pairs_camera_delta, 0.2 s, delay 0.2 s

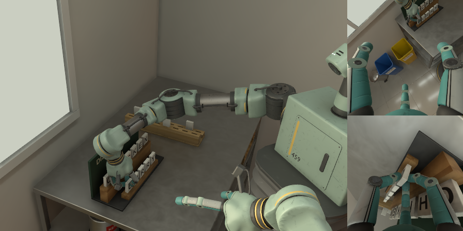R -170 244 1303, 16 66 74, -89 -22 39, 10, tips 0 -18 147, 9 6 145, -7 6 146. L 77 231 812, -62 24 75, 61 -44 66, 142, tips 0 82 147, 71 -41 147, -71 -41 147. Base. Camera 991, 6 -84 -54

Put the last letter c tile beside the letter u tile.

R: position x=-2 y=+6 z=+1 rotation rx=+2.4 ry=+0.5 rz=-0.5 grip=-10 thumb thumb_x=+0 thumb_y=+6 thumb_z=-2 index index_x=-2 index_y=-3 index_z=-2 middle middle_x=+3 middle_y=-4 middle_z=-2 | L: position x=+1 y=+0 z=+0 rotation rx=+0.0 ry=+0.0 rz=+0.1 | base forward=+0 left=+0 turn_left=+0.0
